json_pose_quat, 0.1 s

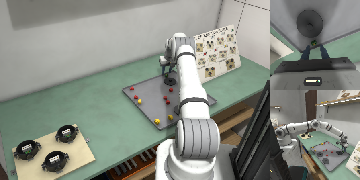R 131 -786 47, 6 -24 -97, 96 28 0, 35. Base. Camera 189 457 824, 9 -79 -60, -99 -12 0
{"arm": {"position": [0.131, -0.786, 0.047], "rotation": [0.099, 0.597, 0.793, -0.078], "gripper": 0.035}, "base": [0.000, 0.000, 0.000]}

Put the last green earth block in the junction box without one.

{"arm": {"position": [0.130, -0.786, 0.049], "rotation": [0.087, 0.531, 0.841, -0.057]}}
